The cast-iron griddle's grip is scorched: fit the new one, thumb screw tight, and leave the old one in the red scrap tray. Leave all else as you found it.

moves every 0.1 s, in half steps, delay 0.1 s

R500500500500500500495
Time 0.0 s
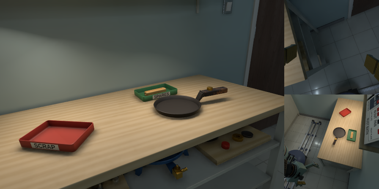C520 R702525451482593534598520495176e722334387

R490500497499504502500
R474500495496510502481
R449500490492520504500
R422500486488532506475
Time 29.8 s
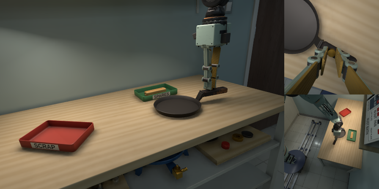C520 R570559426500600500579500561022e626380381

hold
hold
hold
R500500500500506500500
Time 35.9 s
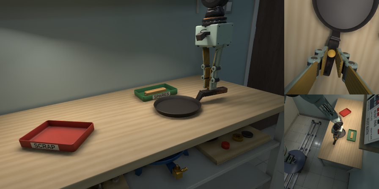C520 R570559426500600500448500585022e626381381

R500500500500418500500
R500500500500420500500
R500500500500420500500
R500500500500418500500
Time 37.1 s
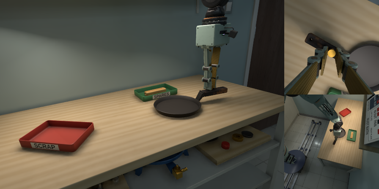C520 R570559426500600500432500427022e626380381

R500500500500418500500
R500500500500420500500
R500500500500420500500
R500500500500418500500
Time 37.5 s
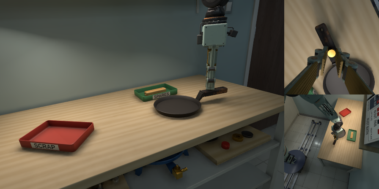C520 R570559426500600500486500401022e626380381

R500500500500418500500
R500502500500418500500
R500502500500418500500
R500502500500418500500
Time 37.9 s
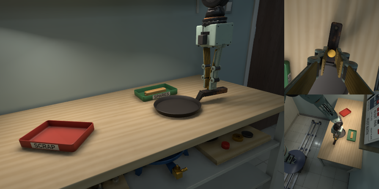C520 R570559426500600500546500411022e626380381

R500502500500418500500
R500502500500418500500
R500502500500418500500
R500502500500418500500
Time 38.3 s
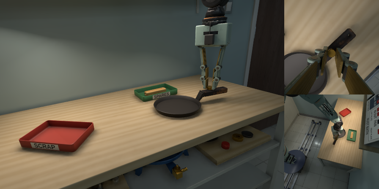C520 R570559426500600500589500454022e626380381

R500502500500418500500
R500502500500420500500
R500502500500420500500
R500502500500418500500
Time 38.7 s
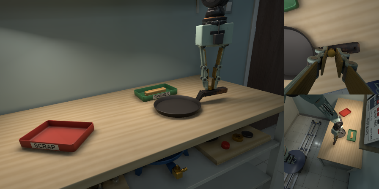C520 R570559426500600500599500513022e626381381

R500502500500418500500
R500502500500436500500
R500502500500470500500
hold
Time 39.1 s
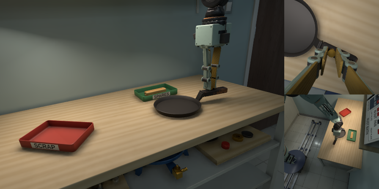C520 R570559426500600500580500560022e626381381

hold
R500502500500500500511
hold
hold
hold
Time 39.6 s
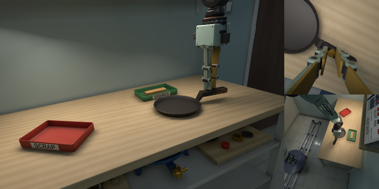C520 R570559426500600500579500561031e626381381

hold
R500498500
R500496500500506500500
R500496500500534500500
R500498500500566500500
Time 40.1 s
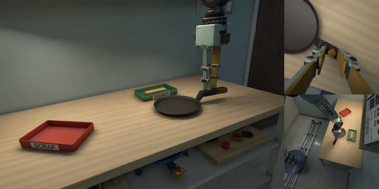C520 R570558426500600500582500557034e626380381

R500500500500580500500
R500500500500582500500
R500500500500582500500
R500500500500582500500
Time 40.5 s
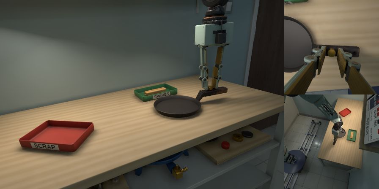C520 R570558426500600500600500502033e626380381

R500500500500582500500
R500500500500582500500
R500502500500580500500
R500500500500580500500
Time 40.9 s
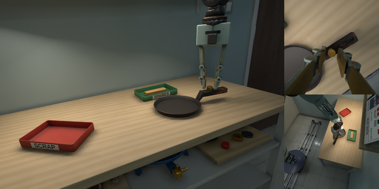C520 R570558426500600500583500444033e626380381

R500500500500582500500
R500500500500582500500
R500500500500582500500
R500500500500582500500
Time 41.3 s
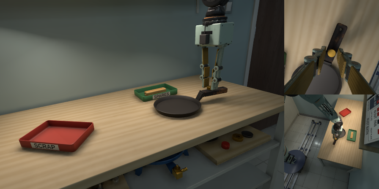C520 R570558426500600500535500407033e626380380

R500500500500582500500
R500500500500582500500
R500500500500580500500
R500500500500580500500
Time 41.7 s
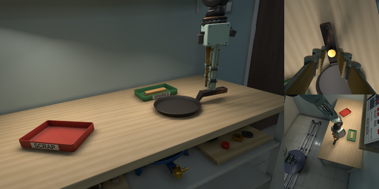C520 R570558426500600500475500403033e626380380

R500500500500582500500
R500500500500582500500
R500500500500582500500
R500500500500580500500
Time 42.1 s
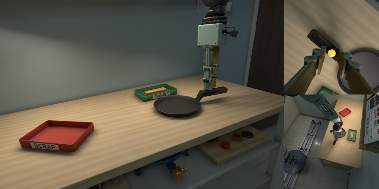C520 R570558426500600501424500435033e626380380

R500500500500580500500
R500500500500582500500
R500500500499582502500
R500500500499582502500
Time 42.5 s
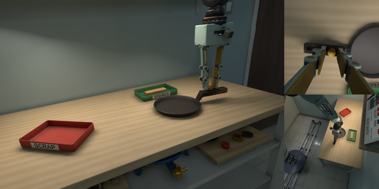C520 R570558426500600500400500491033e626380380

R500500500500580500500
R498500499500580500500
R500500500500582500500
R500500500500582500500
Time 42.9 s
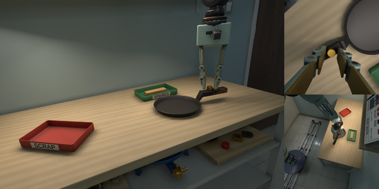C520 R570558426500600500413500550034e626380380

R500500500500582500500
R500500500500580500500
R500500500500580500500
R500500500500582500500
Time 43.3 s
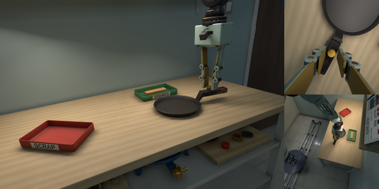C520 R570558426500600500457500590033e626380380

R501500498500582500500
R501500498500582500500
R500500500500582500500
R499500502500576500500
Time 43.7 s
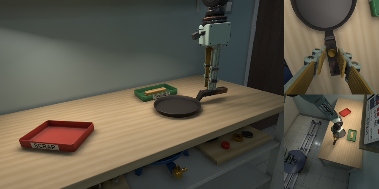C520 R570558426500600500518500598034e626380380

R500500500500546500500
R500500500500516500500
hold
hold
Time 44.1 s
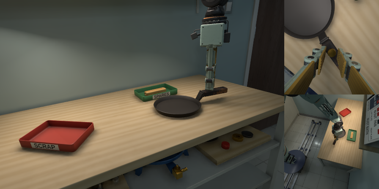C520 R570558426500600500545500589034e626380380

R500500500500500500479
hold
hold
hold
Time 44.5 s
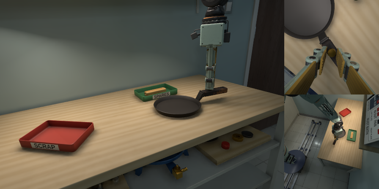C520 R570558426500600500545500589023e626380381

R500500500500494500500
R500500500500464500500
R500500500500434500500
R500500500500420500500
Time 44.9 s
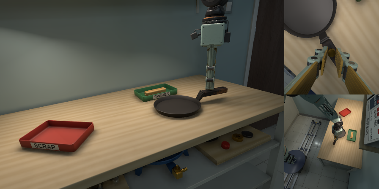C520 R570558426500600500529500596022e626380381

R500500500500418500500
R500500500500420500500
R500500500500420500500
R500500500500418500500
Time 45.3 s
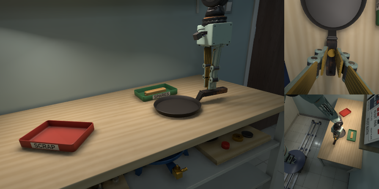C520 R570558426500600500469500595022e626380380

R500500500500418500500
R500500500500418500500
R500500500500418500500
R500500500500418500500
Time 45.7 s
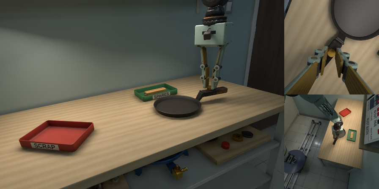C520 R570558426500600500420500559022e626380380

R500500500500420500500
R500502500500420500500
R500502500500418500500
R500502500500418500500
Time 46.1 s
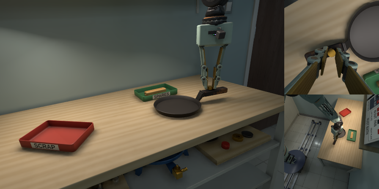C520 R570558426500600500400500503022e626380380

R500502500500418500500
R500502500500420500500
R500502500500418500500
R500502500500418500500
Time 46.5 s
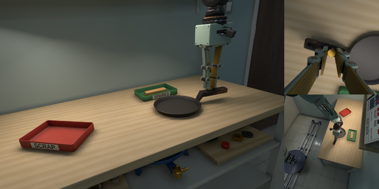C520 R570558426500600500417500445022e626380380

R500502500500418500500
R500502500500420500500
R500502500500418500500
R500502500500418500500
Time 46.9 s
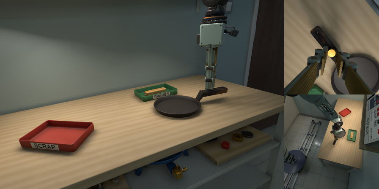C520 R570558426500600500464500407022e626380380

R500502500500418500500
R500502500500418500500
R500502500500420500500
R500502500500420500500
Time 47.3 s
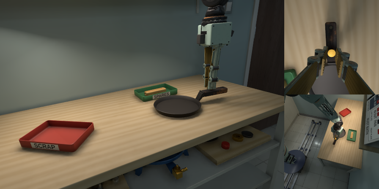C520 R570558426500600500524500403022e626380380

R500502500500418500500
R500502500500418500500
R500502500500418500500
R500502500500418500500
